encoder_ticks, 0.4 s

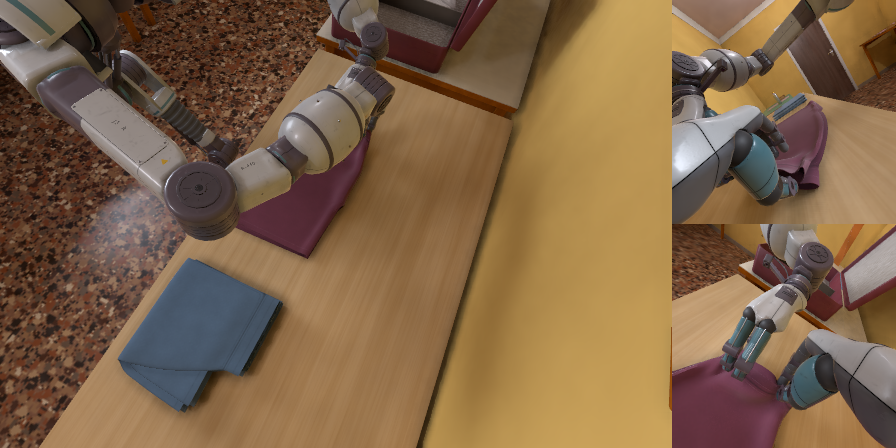R joints 113 20 -91 92 93 -59 -19, 680 158 887, -1 -13 -99, 1 99 -13, 0, tips 20 49 154, 26 69 155, 5 65 155. L joints 85 68 -74 109 139 -49 -84, 586 185 853, 0 -47 -88, 0 88 -47, 47, tips 21 -23 153, 30 -91 155, 6 -90 154. Torso joints 406. Base. Camera 840 -507 1699, -12 39 -91, 91 41 5
3331,2270,1012,3097,3107,1377,1827,0,20,49,154,26,69,155,5,65,155,3010,2823,1210,3283,3631,1493,1097,47,21,-23,153,30,-91,155,6,-90,154,406,0,0,2048

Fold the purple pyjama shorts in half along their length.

3331,2270,1012,3097,3107,1376,1828,0,26,87,135,29,45,144,7,52,148,2970,2836,1243,3256,3706,1462,1026,52,21,-22,153,29,-95,154,6,-94,154,406,0,0,2048
